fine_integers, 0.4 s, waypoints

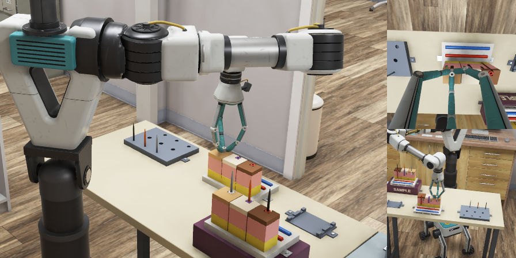R 411 -336 110, -5 3 -100, -89 -46 3, 9, tips 0 -10 199, 10 6 199, -10 6 200. Base. Camera -1150 -524 902, 89 16 -42, 19 -98 3
41101,-33603,11044,-26834,16304,901,946,0,-967,19923,1048,595,19920,-1003,593,19987,0,0,0

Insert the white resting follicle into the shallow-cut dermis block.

41043,-33570,11113,-26828,16306,895,1333,0,-1241,19954,1287,704,19971,-1109,695,19989,-4,8,1
